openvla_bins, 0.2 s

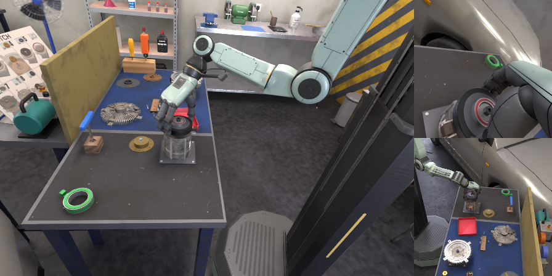R -98 -50 783, -9 79 60, -70 39 -61, 89, tips 20 2 149, 30 110 150, 7 111 150, -13 49 72. Base. Camera 582, 9 -79 -61

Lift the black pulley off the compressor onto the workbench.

129 123 124 128 128 128 164 128 128 128 128 128 128 128 128 128 128 128 127 128 128 128
